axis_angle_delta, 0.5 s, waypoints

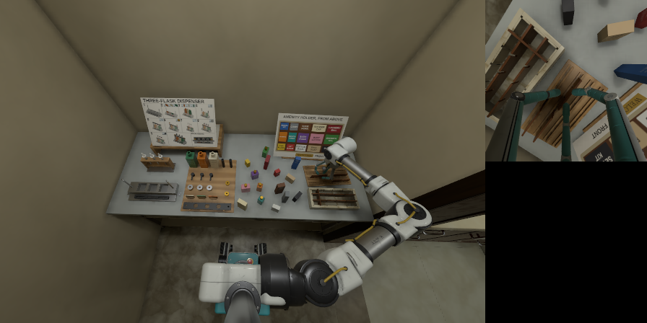R 559 -468 84, -1 1 -100, 98 19 -1, 28, tips 0 -20 199, 17 10 200, -18 10 200. Base. Camera 54 -9 1097, 50 2 -87, 3 -100 -1

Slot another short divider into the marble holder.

position: 1.4 -0.4 -1.6; rotation: -0.06 -0.08 -0.99 5.9; gripper: 2.7; thumb: 0.0 0.0 -0.1; index: 0.1 -0.1 0.0; middle: -0.1 -0.1 0.0
base: 0.0 0.1 0.0
